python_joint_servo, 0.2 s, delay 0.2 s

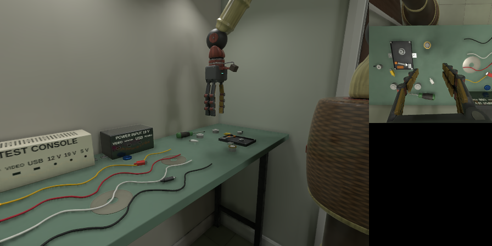R joints -18 10 36 99 -1 36 16, 511 157 986, 0 -1 -100, -6 100 -1, 70. Torso joints 302. Camera 52 771 1083, 72 -67 -19, -68 -73 -2
arm.servo_j([-0.320, 0.172, 0.630, 1.720, -0.017, 0.620, 0.279])
arm.gripper.move(0.070)
torso.move(0.302)

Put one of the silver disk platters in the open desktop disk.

arm.servo_j([-0.446, 0.341, 0.612, 1.558, 0.004, 0.624, 0.352])
